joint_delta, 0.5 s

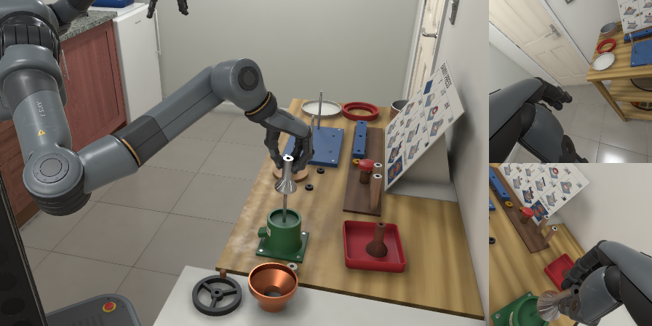R joints -11 59 16 121 45 -76 33, 494 -481 223, 1 0 -100, 96 -29 1, 12, tips 17 31 123, 24 58 125, 6 61 125, -13 54 121. L joints 25 64 1 129 60 -98 40, 526 303 375, 0 0 -100, -100 0 0, 96, tips 17 13 122, 29 -106 123, 6 -107 125, -18 -107 121. Torso joints 754. Camera 27 -1182 705, 40 77 -50, 88 -47 -1

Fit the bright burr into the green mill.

R472445424455414597494488t502512496i499494498m500495498r500500500 L499500502502500499500500
